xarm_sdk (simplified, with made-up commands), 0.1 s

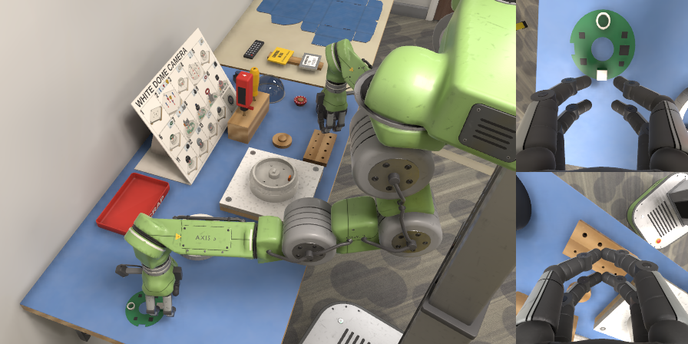R 397 -313 91, 0 1 -100, -77 64 1, 0, tips 18 -7 146, 18 6 146, -18 6 146, -18 -7 146. L 428 396 45, 0 0 -100, 53 -85 0, 27, tips 19 22 146, 18 -22 147, -18 -22 146, -18 22 147. Base. Camera -39 723 1042, 38 -57 -72, -82 -57 2
right.set_servo_cartesian([397.3, -312.7, 90.7, 179.6, 0.1, -129.7])
right.set_gripper_position(0)
right.move_thumb(17.9, -7.0, 145.9)
right.move_index(18.4, 6.0, 146.3)
right.move_middle(-18.4, 5.9, 146.1)
right.move_ring(-18.4, -7.1, 146.0)
left.set_servo_cartesian([427.6, 396.3, 45.5, 179.9, 0.0, 32.3])
left.set_gripper_position(183)
left.move_thumb(18.9, 21.6, 146.1)
left.move_index(18.4, -21.6, 146.6)
left.move_middle(-18.4, -21.8, 146.2)
left.move_ring(-18.4, 21.6, 146.5)
base.move(0.0, 0.0, 0.0)

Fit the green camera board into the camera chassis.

right.set_servo_cartesian([397.3, -312.6, 90.8, 179.6, 0.2, -129.7])
right.set_gripper_position(2)
right.move_thumb(17.9, -4.1, 144.5)
right.move_index(18.4, 2.8, 145.2)
right.move_middle(-18.4, 2.7, 144.7)
right.move_ring(-18.4, -3.6, 144.6)
left.set_servo_cartesian([427.6, 396.1, 33.9, 179.9, 0.1, 32.5])
left.move_index(18.4, -21.7, 146.6)
left.move_middle(-18.4, -21.9, 146.2)
left.move_ring(-18.4, 21.9, 146.5)
base.move(0.0, 0.2, 0.0)
